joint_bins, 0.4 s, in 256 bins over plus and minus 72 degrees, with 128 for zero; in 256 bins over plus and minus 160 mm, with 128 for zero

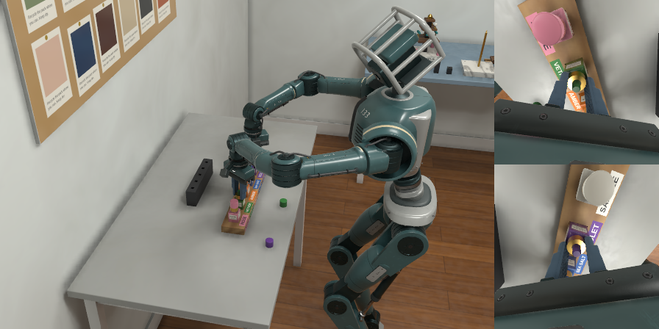R joints 83 20 -91 78 -95 86 119, 518 -70 81, 0 1 -100, -87 -49 0, 27. L joints 91 31 -102 84 -88 79 -72, 519 153 82, 0 0 -100, 83 -56 0, 26. Torso joints 393. Base. Camera 141 1683 1208, 19 -82 -54, -98 -22 0

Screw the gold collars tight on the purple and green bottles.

127 128 129 128 127 129 170 0 128 128 129 128 128 129 47 0 127 128 128 128
